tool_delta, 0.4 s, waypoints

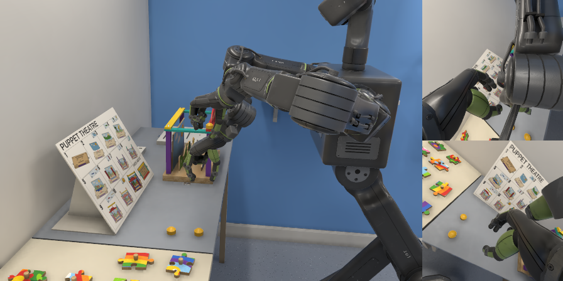R -14 464 1026, 0 100 0, -99 0 12, 42, tips 15 18 124, 24 75 126, 6 75 126, -10 40 66, -22 40 59. L -8 312 1003, -18 97 19, 66 26 -70, 40, tips 15 -19 125, 23 -75 126, 6 -75 125, -10 -41 66, -21 -39 59. Base. Camera 1413, 1 32 95, 100 -2 0

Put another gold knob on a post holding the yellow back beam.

R499500500500500500499t500500500i500500500r500500499l500500500 L501499500500500500501t500500500i500500500m500500500r500500500l499500500 B500567500
